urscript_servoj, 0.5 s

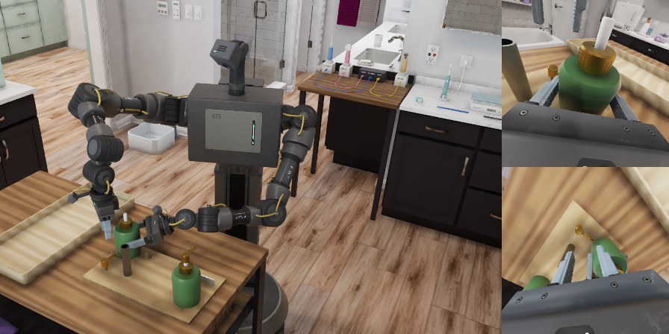R joints 118 33 -129 86 -67 24 18, 586 -342 153, 1 2 -100, -85 -53 -1, 42. L joints 41 -11 -62 74 -21 -20 -145, 509 -309 72, 30 -92 -26, -95 -31 0, 86. Torso joints 738. Base. Camera 1793 207 1078, -88 -7 -48, -10 99 4
servoj([2.0515, 0.5810, -2.2598, 1.5048, -1.1694, 0.4269, 0.3117]) # right
rq_move(158) # right
servoj([0.7208, -0.1891, -1.0737, 1.2985, -0.3715, -0.3422, -2.5270]) # left
rq_move(57) # left
set_torso([0.738])
set_base([0.000, 0.000, 0.0000])

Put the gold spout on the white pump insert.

servoj([1.8533, 0.5766, -2.1836, 1.3433, -1.1502, 0.3324, -0.0140]) # right
servoj([0.7162, -0.1890, -1.0753, 1.3039, -0.3617, -0.3515, -2.5297]) # left
rq_move(80) # left
set_base([0.000, 0.000, 0.0001])
